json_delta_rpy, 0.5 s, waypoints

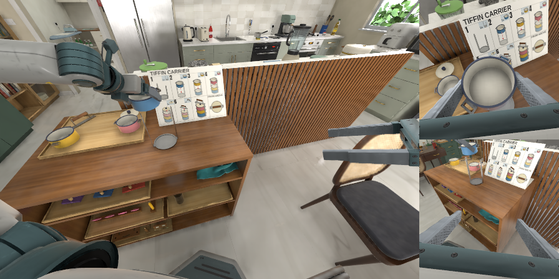R 465 -239 253, 31 78 -54, 88 -46 -16, 128. L 579 391 252, 74 12 -66, 17 -98 1, 109. Base. Camera 134 19 517, 70 16 -69, 23 -97 0

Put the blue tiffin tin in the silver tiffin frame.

{"right": {"position": {"x": 0.1, "y": -0.2, "z": -0.3}}, "left": {"position": {"x": 9.5, "y": -28.8, "z": -15.0}, "rotation": {"roll": -0.3, "pitch": 3.6, "yaw": -17.6}, "grip": 0.77}, "base": {"forward": 0.0, "left": -0.2, "turn_left": 0.0}}
